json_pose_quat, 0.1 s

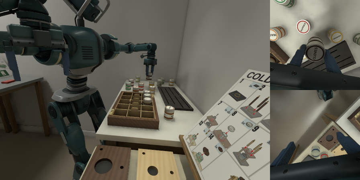R 258 -361 263, -1 0 -100, 26 97 0, 110. L 320 415 152, 0 0 -100, 39 92 0, 48. Base. Camera 649 -575 347, -39 86 -32, 90 43 5
{"right": {"position": [0.258, -0.361, 0.263], "rotation": [0.003, -0.131, -0.991, 0.001], "gripper": 0.110}, "left": {"position": [0.320, 0.415, 0.152], "rotation": [0.001, 0.200, 0.980, -0.001], "gripper": 0.048}, "base": [0.000, 0.000, 0.000]}

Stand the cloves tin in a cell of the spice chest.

{"left": {"position": [0.339, 0.364, 0.153], "rotation": [0.002, 0.200, 0.980, -0.004], "gripper": 0.039}}
